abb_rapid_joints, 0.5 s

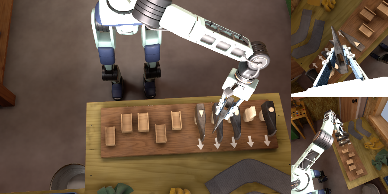R joints -11 57 57 82 -72 74 -62, 538 355 222, 34 -18 -92, -58 -82 -6, 25. Torso joints 434. Base. Camera 844 41 1262, -35 2 -94, 6 100 0
MoveAbsJ [-11.5,56.5,56.7,81.8,-71.6,74.2,-62.0], vmax, fine, tool0;
g_MoveTo 24.9;
Set_torso [434.2];
Set_base [0.0,0.0,0.0];

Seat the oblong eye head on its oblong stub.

MoveAbsJ [-19.5,62.1,59.0,72.7,-76.9,71.0,-88.4], vmax, fine, tool0;
g_MoveTo 0.3;
